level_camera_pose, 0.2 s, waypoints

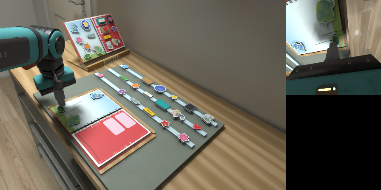R -247 441 533, 1 100 9, -75 7 -66, 0. Camera 492, 5 59 81, 100 -9 0
R438610383501600509425507434000

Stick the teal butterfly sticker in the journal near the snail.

R441607383500600501425500434030
